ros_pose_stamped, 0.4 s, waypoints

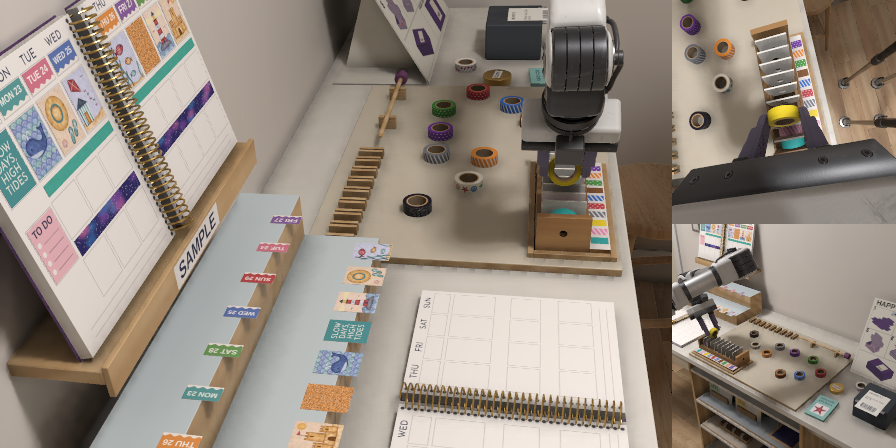R 558 133 113, 8 -51 -86, -99 -17 1, 41. Camera 442 1105 647, 35 -77 -53, -93 -37 -8
pose: {position: {x: 0.5577, y: 0.1331, z: 0.1131}, orientation: {x: 0.737, y: -0.622, z: 0.201, w: 0.174}}
gripper: {position: 0.0413}

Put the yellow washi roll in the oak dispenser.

pose: {position: {x: 0.5574, y: 0.1302, z: 0.1042}, orientation: {x: 0.737, y: -0.621, z: 0.200, w: 0.173}}
gripper: {position: 0.0393}
